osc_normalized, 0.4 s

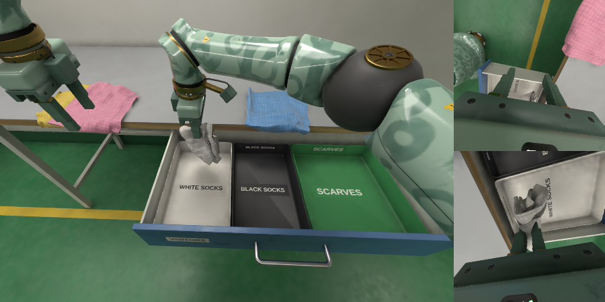R 622 79 182, 5 2 -100, -100 3 -5, 10. L 560 300 286, 9 -1 -100, 100 -1 9, 55. Base. Head 0 48. Camera 252 0 516, 67 0 -74, 0 -100 0

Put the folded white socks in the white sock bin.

[0.001, 0.053, -0.141, 0.005, -0.011, -0.006, 0.90, 0.000, 0.000, 0.000, 0.000, 0.000, 0.000, 0.00, 0.000, 0.000, 0.000, 0.000, 0.000]
